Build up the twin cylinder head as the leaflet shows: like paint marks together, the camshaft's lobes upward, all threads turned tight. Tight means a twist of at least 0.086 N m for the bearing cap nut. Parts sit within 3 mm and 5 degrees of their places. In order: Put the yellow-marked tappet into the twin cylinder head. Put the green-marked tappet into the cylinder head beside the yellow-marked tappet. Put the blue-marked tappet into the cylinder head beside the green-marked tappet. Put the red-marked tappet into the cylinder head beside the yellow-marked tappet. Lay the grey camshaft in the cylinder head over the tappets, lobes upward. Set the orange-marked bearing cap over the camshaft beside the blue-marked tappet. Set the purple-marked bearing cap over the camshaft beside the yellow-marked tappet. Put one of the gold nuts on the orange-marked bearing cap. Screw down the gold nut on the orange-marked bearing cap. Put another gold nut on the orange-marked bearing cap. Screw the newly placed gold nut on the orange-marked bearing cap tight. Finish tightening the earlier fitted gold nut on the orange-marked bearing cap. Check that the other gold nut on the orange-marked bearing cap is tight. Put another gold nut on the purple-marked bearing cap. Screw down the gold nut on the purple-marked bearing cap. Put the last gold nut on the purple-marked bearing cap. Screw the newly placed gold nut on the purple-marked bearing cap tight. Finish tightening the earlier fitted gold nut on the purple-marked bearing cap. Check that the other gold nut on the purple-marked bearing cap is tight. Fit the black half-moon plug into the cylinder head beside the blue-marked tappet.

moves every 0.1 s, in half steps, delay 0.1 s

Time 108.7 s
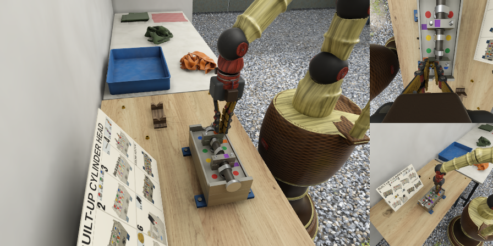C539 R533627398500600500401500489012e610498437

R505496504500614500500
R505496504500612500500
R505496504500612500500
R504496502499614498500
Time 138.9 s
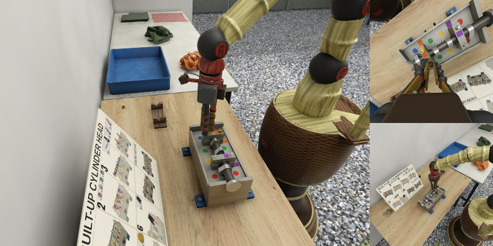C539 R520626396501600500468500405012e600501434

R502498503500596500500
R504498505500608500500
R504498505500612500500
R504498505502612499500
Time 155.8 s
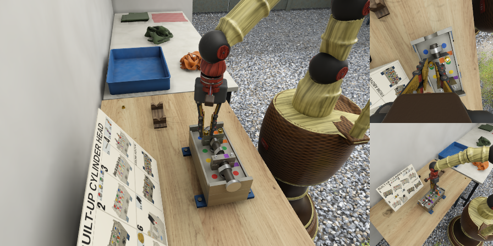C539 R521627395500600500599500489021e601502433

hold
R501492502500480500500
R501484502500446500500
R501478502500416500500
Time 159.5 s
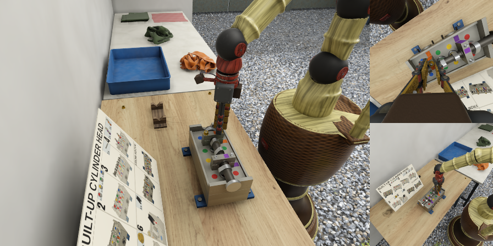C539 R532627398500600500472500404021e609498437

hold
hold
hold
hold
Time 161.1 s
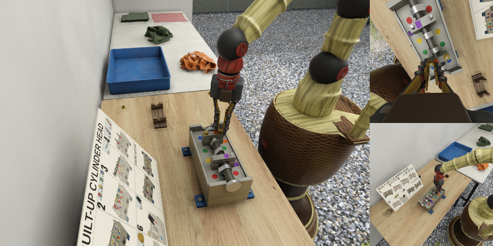C539 R533627399500600500402500521012e610498437

R503496500498614501500
R503496500499614498500
R503496500499614498500
R503496500500614500500
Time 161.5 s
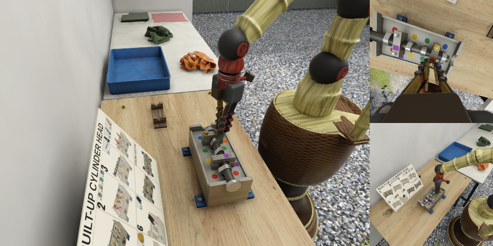C539 R534627398501600500459500591012e610498437

R502496499498612501500
R500496500498612501500
R500496500500614500500
R500496500500612500500
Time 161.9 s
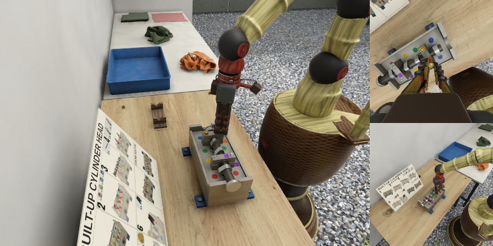C539 R534627398500600500540500592012e610498437

R500496500500606500500
R500496500498596501500
R498496501498576501500
R500496503500556500500
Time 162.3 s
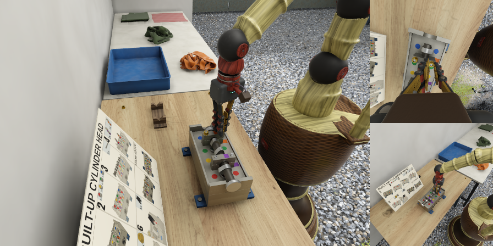C539 R533627397500600500591500541012e610498437

R501496502500546500500
R501496502500544500500
R501496502500546500500
R500496503500544500500
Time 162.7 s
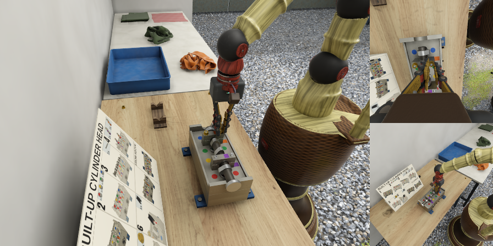C539 R533627397500600500599500512012e610498437

R501496502500528500500
hold
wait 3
R501496502498500501510
R501496502498500501507
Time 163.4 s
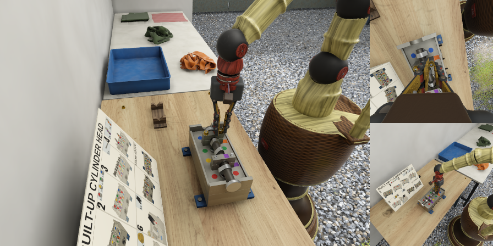C539 R533627397500600500600500491013e609498437

hold
hold
hold
R502498503
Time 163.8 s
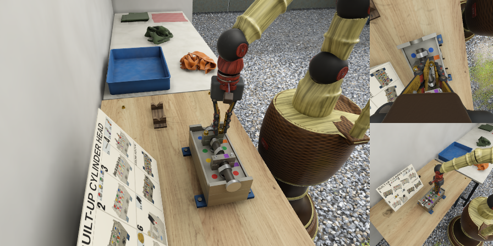C539 R533627397500600500600500491016e610498437

hold
hold
R500488503500498500500
R498472501500492500500
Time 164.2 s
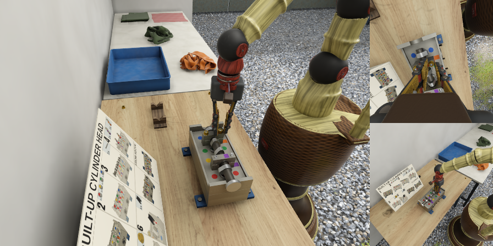C539 R533627397500600500600500491020e610498437

R482468499500480500500
R458480493500468500500
R447498492500466500500
R450510492500468500500
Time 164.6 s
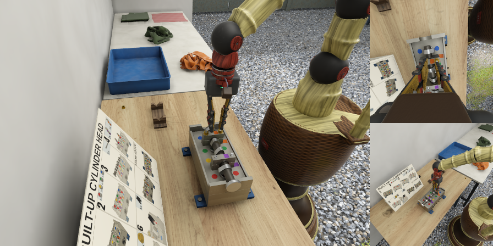C539 R527622396500600500600500508020e608498436

R468514496501476502500
R490518500501484502500
R502514503498492501500
R504506502498496501500
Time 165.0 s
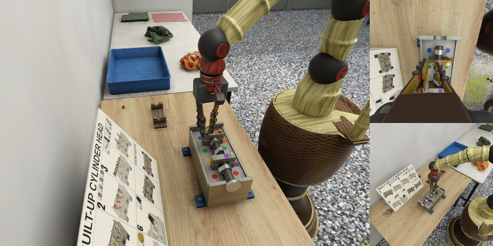C539 R521626395500600501597499524020e601501434

R502498503
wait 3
R501498502
R501498502500498500480
hold
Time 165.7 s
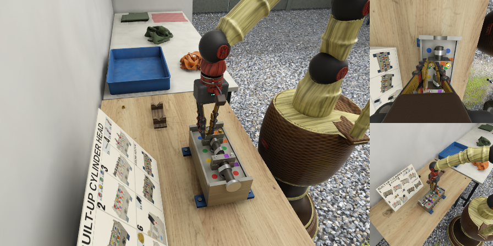C539 R521627395500600500597500525020e601501434

R501496502500498500500
hold
hold
hold
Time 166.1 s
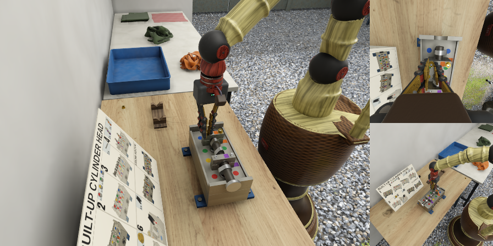C539 R521627395500600500596500526013e600502433

R501496502500504500500
R501496502500522500500
R501496502498540501500
R501496502498550501500
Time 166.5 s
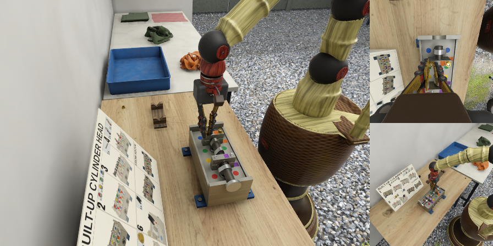C539 R521627395500600500599500516012e600502433

R500496503500548500500
R500496503500532500500
hold
hold
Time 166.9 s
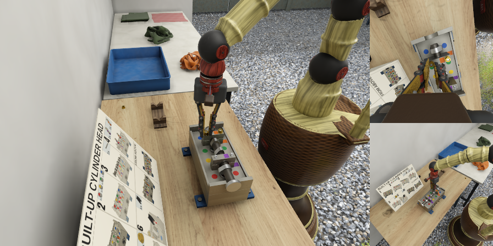C539 R521627395500600500599500490013e600502433

hold
hold
R501498502500500500511
hold
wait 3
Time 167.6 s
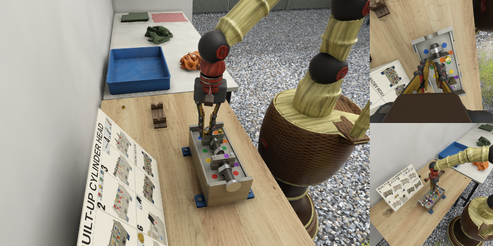C539 R521627395500600500599500489017e600502433

R502496503
R503484508500498503500
R503464515498494504500
R507458537497482510500
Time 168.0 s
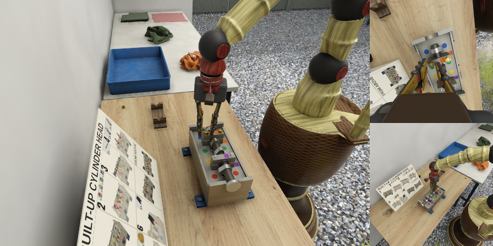C539 R521626396499600500599501490024e601501434

R510476572495466521500
R514496594496454528503
R514508601500450530500
R512514598505452531504
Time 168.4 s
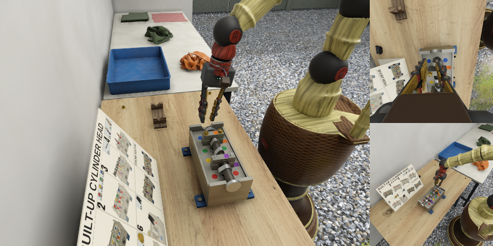C539 R523622410484599495597516516024e614497442

R511520596511454532500
R512522598517454530505
R514524601522454526500
R514528604525454521500
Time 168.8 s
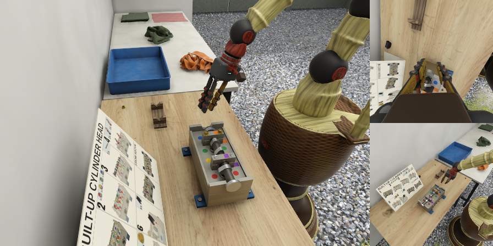C539 R525627431465594493580533550029e627496450

R516530607531452515500
R516530610536452508503
R516528610537454503500
R516528610535454497500
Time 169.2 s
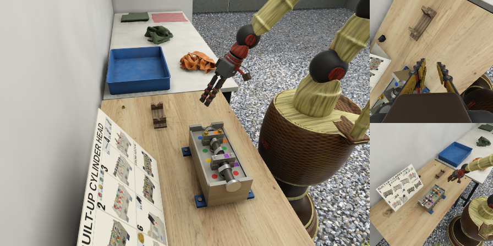C539 R528634452458591499554526580032e631497452

R517530611534454492500
R517530611533454488500
R517530609530454480500
R518530606524454475500
